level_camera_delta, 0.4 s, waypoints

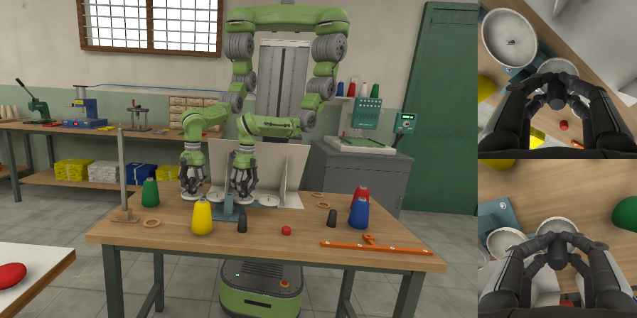R -161 364 929, 0 100 0, -97 0 23, 6, tips 19 -10 145, 18 12 145, -18 12 146, -18 -12 145. L 39 361 917, -1 100 0, 80 1 60, 5, tips 19 9 146, 18 -12 146, -18 -13 146, -18 11 146. Base. Camera 452, 1 25 97, 100 -6 0

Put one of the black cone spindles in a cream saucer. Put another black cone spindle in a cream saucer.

R500510500500500500494t499514493i500478489m500478489r500522489 L501509501500500500495t499489495i500516493m500516493r500485493 B500500500
